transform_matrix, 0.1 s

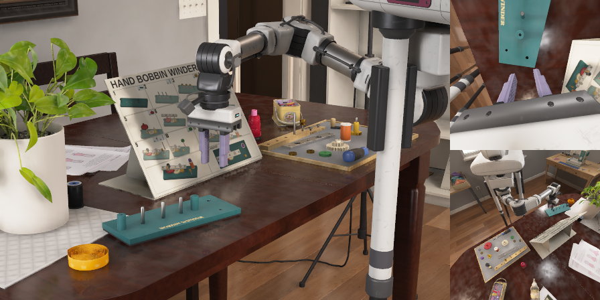R 345 448 112, 2 1 -100, 78 63 2, 36. Base. Camera -1139 999 583, 90 -35 -27, -37 -93 -1
matrix: -0.627 0.779 0.016 0.345 0.779 0.626 0.009 0.448 -0.003 0.018 -1.000 0.112; gripper: 0.036
base: 0.000 0.000 0.000

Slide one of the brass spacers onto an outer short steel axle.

matrix: -0.533 0.846 0.016 0.371 0.846 0.533 0.000 0.402 -0.009 0.014 -1.000 0.121
